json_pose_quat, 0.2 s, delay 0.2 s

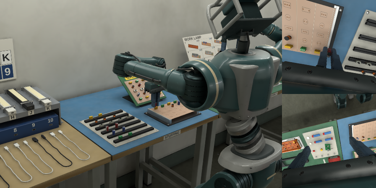R 311 -332 309, 0 0 -100, 0 100 0, 110. L 453 37 68, -1 1 -100, 0 100 1, 12. Base. Camera -688 1099 732, 71 -60 -37, -64 -77 3
{"right": {"position": [0.311, -0.332, 0.309], "rotation": [0.000, 0.000, 1.000, 0.000], "gripper": 0.110}, "left": {"position": [0.453, 0.037, 0.068], "rotation": [0.003, 0.003, -1.000, -0.004], "gripper": 0.012}, "base": [0.000, 0.000, 0.000]}

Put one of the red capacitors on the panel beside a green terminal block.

{"left": {"position": [0.453, -0.032, 0.058], "rotation": [0.001, 0.002, -1.000, -0.002], "gripper": 0.009}}
